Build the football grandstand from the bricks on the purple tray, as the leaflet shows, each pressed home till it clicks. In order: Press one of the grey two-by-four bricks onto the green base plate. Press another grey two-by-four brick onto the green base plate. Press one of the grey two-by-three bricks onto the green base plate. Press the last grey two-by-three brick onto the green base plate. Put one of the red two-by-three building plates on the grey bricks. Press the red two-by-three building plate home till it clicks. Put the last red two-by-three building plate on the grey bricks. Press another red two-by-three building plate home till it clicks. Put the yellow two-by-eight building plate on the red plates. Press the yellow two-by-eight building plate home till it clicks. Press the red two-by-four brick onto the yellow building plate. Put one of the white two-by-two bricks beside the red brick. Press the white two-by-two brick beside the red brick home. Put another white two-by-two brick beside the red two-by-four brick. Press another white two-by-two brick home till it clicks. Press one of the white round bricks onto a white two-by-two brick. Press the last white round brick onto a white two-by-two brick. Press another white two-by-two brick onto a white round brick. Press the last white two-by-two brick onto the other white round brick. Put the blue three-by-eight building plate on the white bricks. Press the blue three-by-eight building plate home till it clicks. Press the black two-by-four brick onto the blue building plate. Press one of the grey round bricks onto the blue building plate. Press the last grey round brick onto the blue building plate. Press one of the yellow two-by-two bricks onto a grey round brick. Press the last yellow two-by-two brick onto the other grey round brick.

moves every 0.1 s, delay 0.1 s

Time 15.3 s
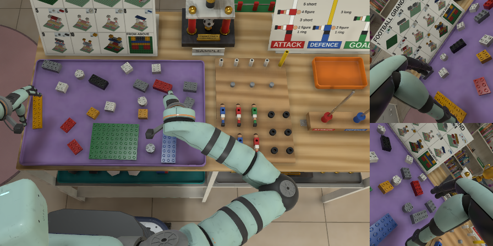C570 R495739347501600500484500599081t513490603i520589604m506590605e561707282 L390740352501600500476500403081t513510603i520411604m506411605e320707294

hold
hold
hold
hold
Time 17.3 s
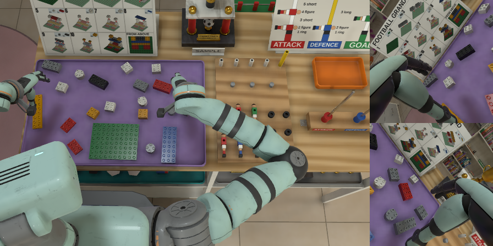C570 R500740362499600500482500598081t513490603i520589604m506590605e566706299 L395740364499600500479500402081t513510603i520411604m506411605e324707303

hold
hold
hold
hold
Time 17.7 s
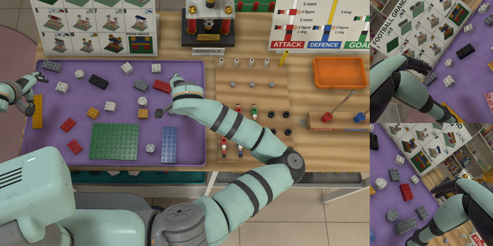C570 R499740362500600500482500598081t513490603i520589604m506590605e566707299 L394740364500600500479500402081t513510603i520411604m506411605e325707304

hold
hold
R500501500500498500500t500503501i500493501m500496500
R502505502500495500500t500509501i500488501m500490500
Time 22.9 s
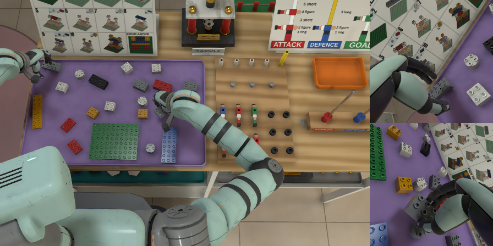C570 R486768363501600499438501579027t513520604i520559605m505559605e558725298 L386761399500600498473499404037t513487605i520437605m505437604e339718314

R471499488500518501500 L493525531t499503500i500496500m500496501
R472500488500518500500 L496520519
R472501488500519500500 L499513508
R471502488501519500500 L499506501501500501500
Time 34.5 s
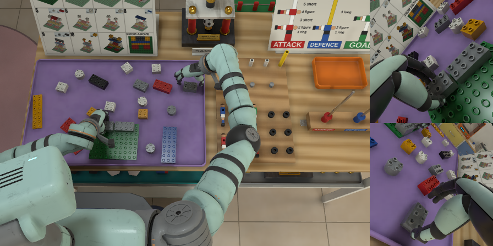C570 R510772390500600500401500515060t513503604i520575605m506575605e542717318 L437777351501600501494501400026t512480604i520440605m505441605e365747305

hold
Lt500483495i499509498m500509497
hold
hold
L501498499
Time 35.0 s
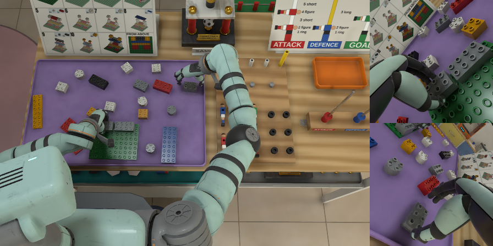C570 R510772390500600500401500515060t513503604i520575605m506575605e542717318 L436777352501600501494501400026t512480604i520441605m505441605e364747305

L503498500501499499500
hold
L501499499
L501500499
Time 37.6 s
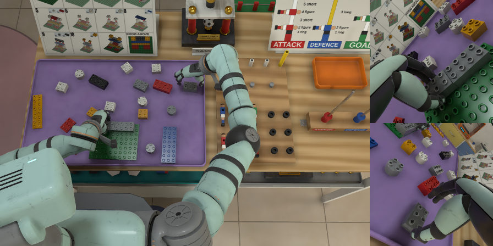C570 R510772389500600500401500515060t513503604i520575605m506575605e542717318 L438778352502600503497503400025t512479604i520441605m505441605e366748304

hold
hold
R500499500 L499503499e498498502
L499498499500500500500t504472489i499514496m499514495
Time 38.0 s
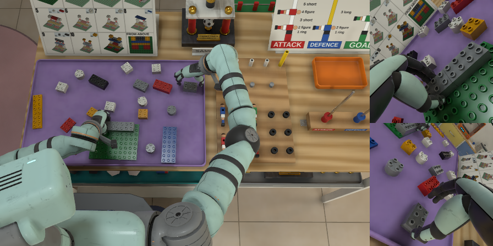C570 R510772389500600500401500515060t513503604i520575605m506575605e542717318 L438779352502600503497503400025t512479604i520442605m506441605e366748304

L499498499t501490498i499505499m499505499
L500498499t500501500i500499500m500500499
Lm500499500
Lt500501500i500498500m500498500
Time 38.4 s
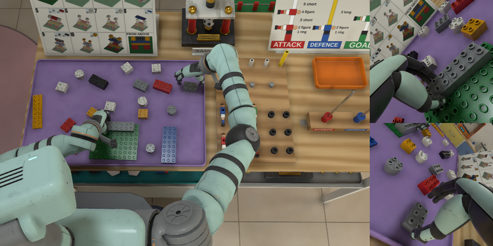C570 R510773390500600500401500515060t513503604i520575605m506575605e542717318 L438779352502600503497503400028t512481604i520441605m506441605e366747304

L499498499t500501500i500498500m500498500
L499497499t500506500i500494500m500495500
L499496499t500507500m500495500
L499494499t501504500i500497500m500497500
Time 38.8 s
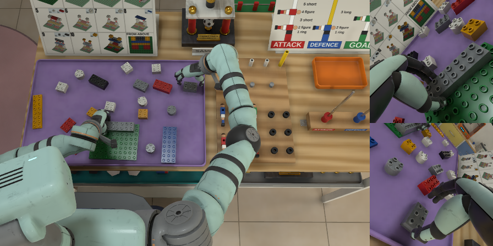C570 R510772390500600500401500515060t513503604i520575605m506575605e543717318 L438778352502600503497503400033t512483604i520437605m506438605e366747304

L500489499
L500486499t501499500i500501500m499500500
L499490499
L499496499
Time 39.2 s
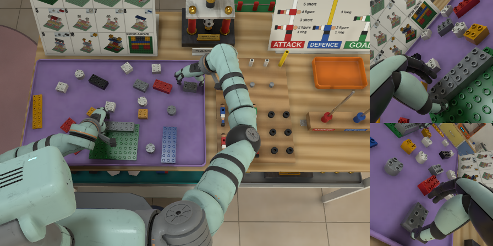C570 R510772390500600500401500515060t513503604i520575605m506575605e543717318 L438774352502600503497503400040t513487604i520434605m506434605e366747305

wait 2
Lt500501500i500499500m500501500
Lt500506501i499493501m500508497
Lt500514501i496484501m499523482
Lt500520500i494482500m499525469
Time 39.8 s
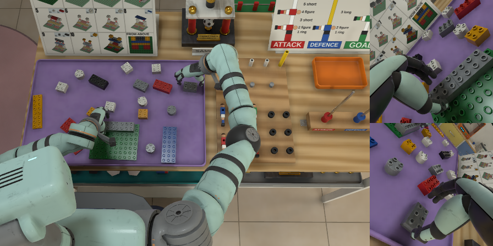C570 R510772390500600500401500515060t513503604i520575605m506575605e543717318 L438774352502600503497503400042t513490605i520431606m505439603e367747305

Lt500518498i495483497m500519465
Li496491498m501508475
hold
Lm501501495
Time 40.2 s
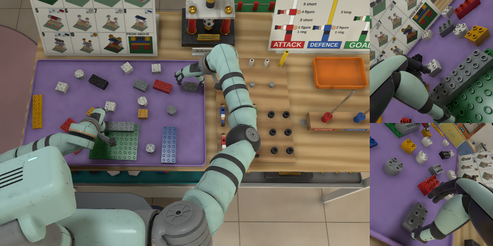C570 R510772390500600500401500515060t513503604i520575605m506575605e543717318 L438774352502600503497503400059t513509604i514413604m505463566e366747305

Lm500500498
Li500499500
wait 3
R499505499500499500500 L495496499500502499500t500492501i500504502
R500511500500498500500 L489495500500506499500t500489497i500509500
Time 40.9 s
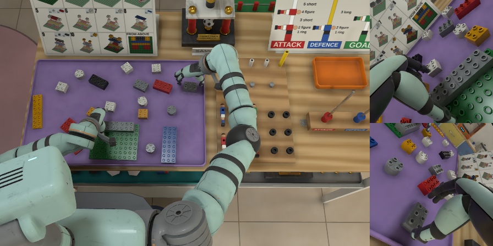C570 R510772390500600500401500515060t513503604i520575605m506575605e543717318 L438774352502600503497503400061t513510603i513411604m505463563e366747305

R500513500 L480496501500511498500t500486491i500511496
R499512499t500505500i500497500m500497500 L471496501499514496500t500494494i500511490e454476500
R499507498t500507500i500495500m500495500 L466497501498517496500t500496494i500504494
R499502498i500495500 L465497502498518496500i500502496
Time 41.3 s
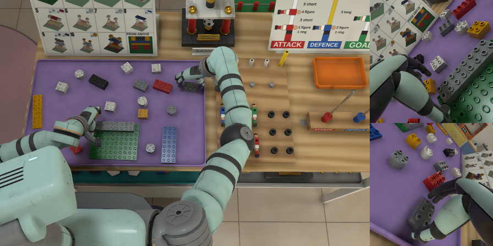C570 R510779390499600500401500513059t513503604i520575605m506575605e539719319 L430772353505600502482503402040t513496598i513424601m505463563e353741305

Rt500506500i500495500m500495500 L465498502497518496500t500494497i500502501m500500499
R500499499t500505500i500495500m500495500 L466500502497519496500t500499498i500502498
Rt500505500i500495500m500495500 L467501502497518496500t500497500i500503500
Rt500500501i500499500m499500500 L469501502497516496500t500495500i500506499m500500497
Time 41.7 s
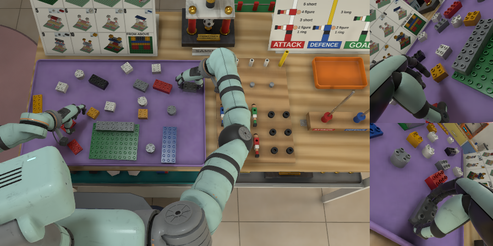C570 R510780390500600500401500513046t513511604i520569605m506569605e538720319 L415772353510599496455501411035t513492595i513427597m505463562e333728300

Rt500507500i500497500m500498500 L477502502498512497500t500502500i500499499m500500501
Rt501514498i500494499m500495499 L486502501499507498500m500500501
Rt501519496i499492499m500492498 L494501500
Rt501518497i499492499 Lt500502500
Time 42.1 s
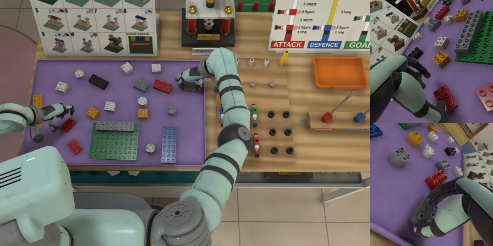C570 R510780390500600500401500513044t513512605i520568605m506568605e538720319 L404774354513599491439501421034t513493595i513429596m505463562e326718297

Rt501518497i499490499m499490498
hold
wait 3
L501499498
hold
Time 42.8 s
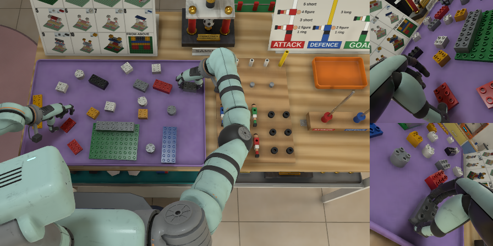C570 R510780390500600500401500513043t513512604i520567605m505567605e538720319 L404774354514599490439501421037t513494595i513427596m505463562e325718297

hold
hold
R499493498
R498486497
R491483491500499500500
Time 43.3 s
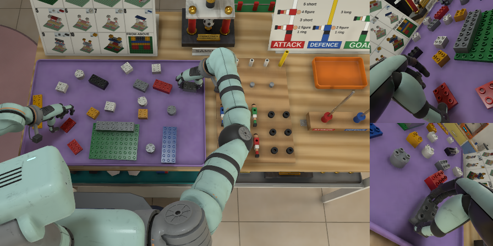C570 R510779390500600500401500513043t513512604i520567605m505567605e539720319 L404774354514599490439501421037t513494595i513427596m505463562e325718297

R482483482
R472485474500498500500
R466488468
R463490466500498501500
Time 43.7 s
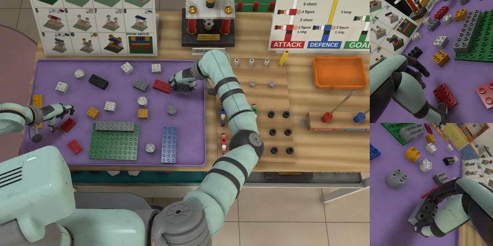C570 R502772383501600500401501512043t513512604i520567605m505567605e546720314 L404774354514599490439501421037t513494595i513427596m505463562e325718297

R462491466500497501500
R462493466499497501500
R462494466
R462496465499498501500
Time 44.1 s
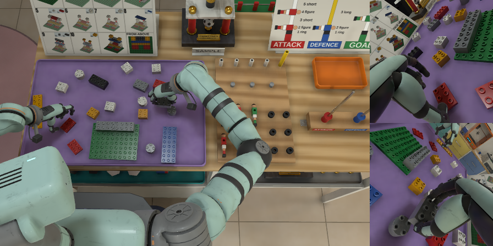C570 R488769370501600501400501509042t513512604i520567605m505567605e550721309 L404774354514599490439501421037t513494595i513427596m505463562e325718297

R462496465500497501500
R462497466500497501500
R463500466t500519497m501491499
R465503469499498501500
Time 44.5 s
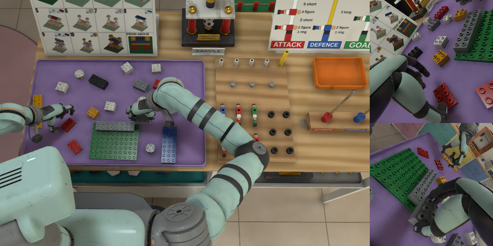C570 R469768353500600501400500505042t513512604i520567605m505567605e549724309 L404774354514599490439501421037t513494595i513427596m505463562e325718297

R470506473500498501500
R481510481500499501500
R491513490
R497513496
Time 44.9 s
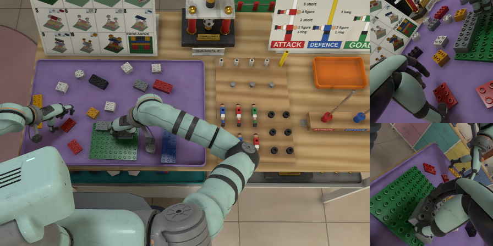C570 R456772342499600500400499503042t512512605i520567605m506568606e543729309 L404774354514599490439501421037t513494595i513427596m505463562e325718297

R500510499
R501505499
hold
hold
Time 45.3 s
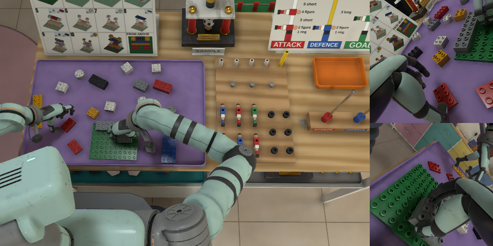C570 R455776341499600500400499503042t512512605i520567605m506568606e542732308 L404774354514599490439501421037t513494595i513427596m505463562e325718297

hold
Rt502518497m499490498
hold
R501498500
hold
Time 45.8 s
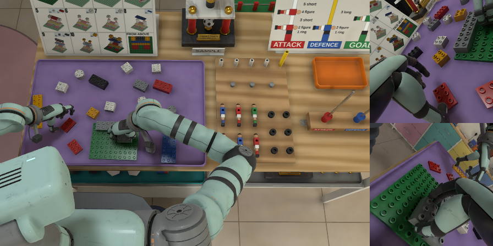C570 R455776341499600500400499503042t512512605i520567605m506567606e542732308 L404774354514599490439501421037t513494595i513427596m505463562e325718297

hold
hold
R502499501501500500500
R503500503502501500500
R502500502
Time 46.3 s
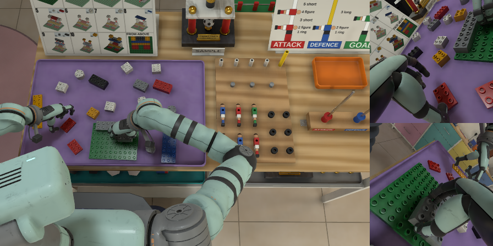C570 R455776342499600501400499503042t512512605i520567605m506567606e542731308 L404774354514599490439501421037t513494595i513427596m505463562e325718297

R502500501501501500500
R501501500
R500502500t502519496
R500502499
